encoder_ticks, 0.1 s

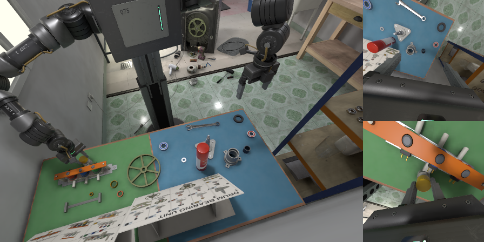R joints 73 69 -118 97 -47 -11 -97, 362 -520 67, -1 0 -100, 53 -85 0, 34. L joints 117 31 -121 93 -73 22 149, 564 287 384, 0 0 -100, 0 100 0, 110. Torso joints 940. Base. Camera 904 -126 852, -56 18 -81, 39 92 -6
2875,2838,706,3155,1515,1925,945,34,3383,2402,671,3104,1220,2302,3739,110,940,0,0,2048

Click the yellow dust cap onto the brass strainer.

2864,2836,705,3149,1533,1922,940,24,3383,2403,671,3105,1220,2302,3740,110,940,0,0,2048
